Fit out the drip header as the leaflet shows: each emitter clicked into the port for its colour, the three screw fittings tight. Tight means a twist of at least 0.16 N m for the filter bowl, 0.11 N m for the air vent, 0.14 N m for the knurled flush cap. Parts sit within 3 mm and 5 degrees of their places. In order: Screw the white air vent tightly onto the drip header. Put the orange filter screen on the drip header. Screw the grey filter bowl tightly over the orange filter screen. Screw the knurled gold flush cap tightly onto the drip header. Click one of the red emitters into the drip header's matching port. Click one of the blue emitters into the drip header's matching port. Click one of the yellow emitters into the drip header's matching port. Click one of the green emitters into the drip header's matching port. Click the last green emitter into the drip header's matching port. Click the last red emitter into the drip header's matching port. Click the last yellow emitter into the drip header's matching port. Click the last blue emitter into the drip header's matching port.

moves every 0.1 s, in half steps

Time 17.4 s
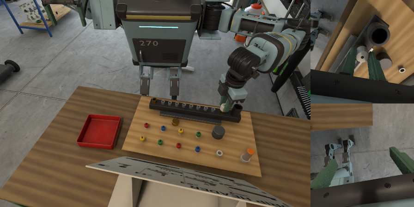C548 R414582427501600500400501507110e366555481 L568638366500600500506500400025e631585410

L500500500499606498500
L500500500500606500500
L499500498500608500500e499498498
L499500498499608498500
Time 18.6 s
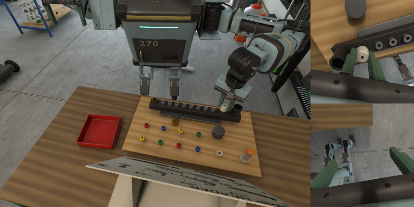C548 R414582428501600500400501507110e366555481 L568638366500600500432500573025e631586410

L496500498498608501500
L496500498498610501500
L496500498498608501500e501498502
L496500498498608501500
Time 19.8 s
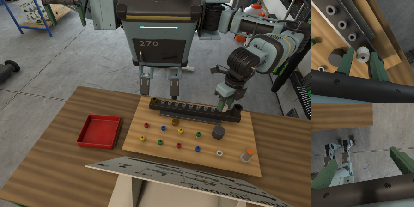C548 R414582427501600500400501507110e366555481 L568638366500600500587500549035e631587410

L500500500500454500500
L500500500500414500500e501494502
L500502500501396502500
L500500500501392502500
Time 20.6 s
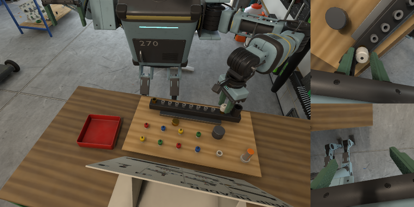C548 R414582427501600500400501507110e366555481 L568639366500600500462500592035e631587410

L500500500501392502500
L500498500501392502500e501496502
L500500500500392500500
L500500500500392500500e501492502
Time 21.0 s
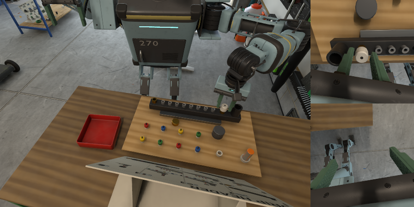C548 R414582428501600500400500507110e366555481 L568639366500600500406500535035e631586410

L500502500501392502500
L500500500501392502500
L500500500500392500500
L500500500500392500500e500494500
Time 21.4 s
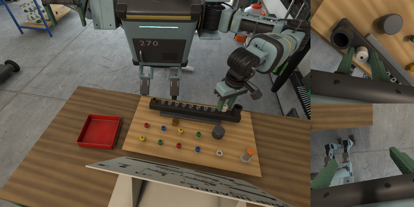C548 R414582427501600500400501507110e366555481 L568639366500600500410500456035e631585410

L500500500500394500500
L500498500500392500500
L500498500498392501500
L500500500498392501500e502494503
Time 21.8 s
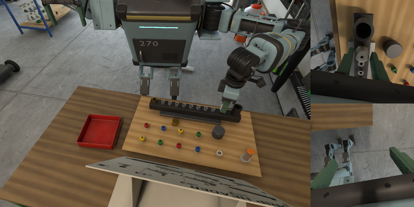C548 R414582427501600500400501507110e366555481 L568638366500600499471499404035e631585410

L500502500501392502500
L500500500501400502500
L500502500500438500500
L500500500500478500500
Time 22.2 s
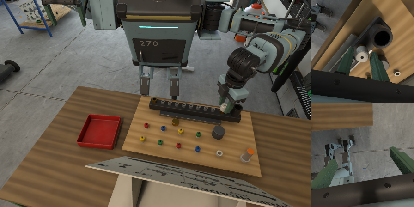C548 R414582427501600500400501507110e366555481 L568639366500600500529500404035e631585410

hold
L500498500500500500465
hold
L500500500
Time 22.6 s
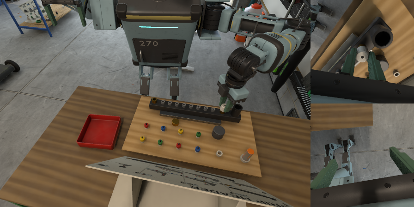C548 R414582427501600500400501507110e366555481 L568638366500600500529500404024e631585410

hold
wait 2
L500500500500546500500e501494502
L500500500500592500500
L500500500500608500500
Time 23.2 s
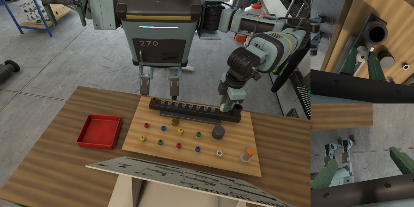C548 R414582427501600500400501507110e366555481 L568638366500600500495500400024e631584410

L500500500499608498500
L500500500499610498500e500500500
L499500498500608500500
L499500498500608500500
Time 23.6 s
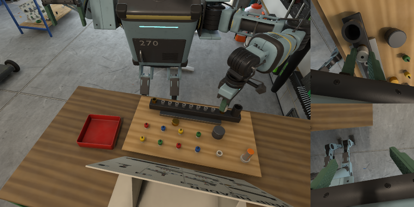C548 R414582428501600500400501507110e366555481 L568639366500600500424500435024e631585410

L499500498500610500500e499498498
L499500498500610500500
L499500498497608500500
L499500498497608500500
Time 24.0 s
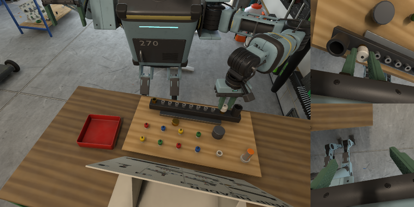C548 R414582428501600500400501507110e366555481 L568639366500600500401500512024e631586410

L498500497500608500500e499498498
L498500497500610500500
L496500498497610500500
L496500498497608500500
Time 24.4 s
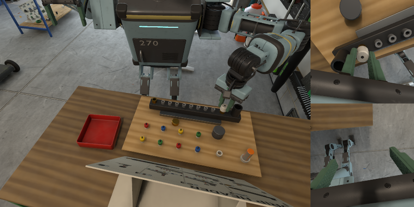C548 R414582428501600500400500507110e366555481 L568639366500600500441500581024e631586410

L496500498500610500500e499496498
L496500498500610500500
L496500498498610501500
L497500500498608501500
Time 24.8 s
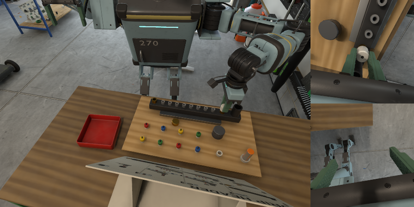C548 R414582428501600500400500507110e366555481 L568639366500600501520499598024e631586410

L496500501498608501500e500500500
L496500501498608501500
L496500501498602501514
L496500501498564501511
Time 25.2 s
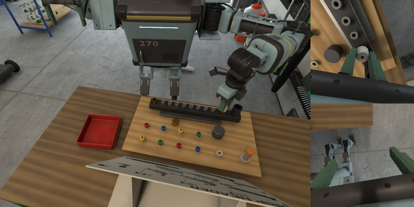C548 R414582427501600500400501507110e366555481 L568639366500600500584500554034e631587409

L500500500498522501500
hold
L500502500500492500500
L500502500500454500500e500496500
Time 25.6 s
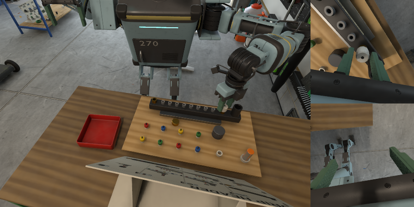C548 R414582427501600500400501507110e366555481 L568639366500600500588500547035e631587410

L500500500500414500500
L500498500500394500500
L500500500500392500500e500496500
L500500500501392502500
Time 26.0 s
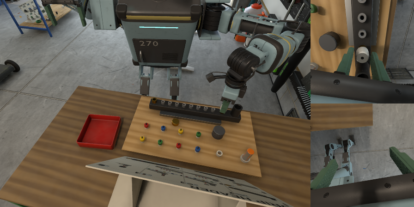C548 R414582427501600500400501507110e366555481 L568639366500600499534501594035e631587410

L500500500501392502500
L500500500500392500500e500496500
L500500500500390500500
L500500500501392502500
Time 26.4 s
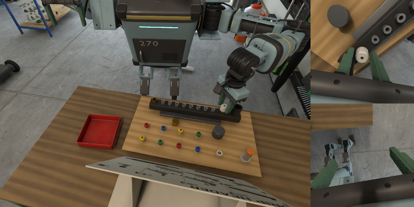C548 R414582427501600500400501507110e366555481 L568639366500600499454501589035e631586410

L500500500501392502500e501494502
L500500500500390500500
L500500500500390500500
L500500500501392502500e500498500
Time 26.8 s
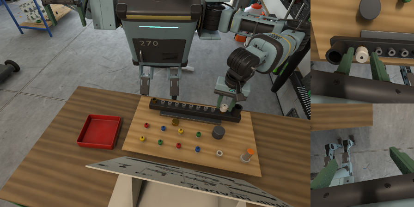C548 R414582427501600500400501507110e366555481 L568639366500600500404500527035e631586410

L500500500501392502500
L500500500500392500500
L500500500500392500500e500498500
L500500500501392502500
